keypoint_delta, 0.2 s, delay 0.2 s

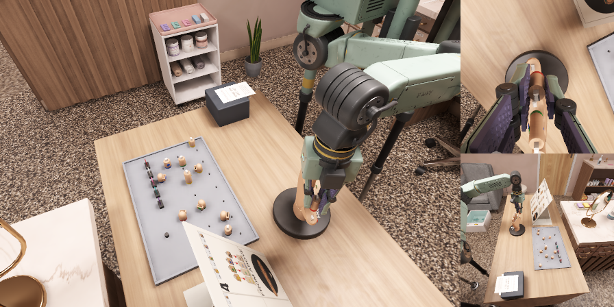R 149 491 321, -1 100 0, -100 -1 9, 15. Base. Camera 658, -3 74 67, 100 3 0

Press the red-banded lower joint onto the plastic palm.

R504501501486500501516500499 B500500500
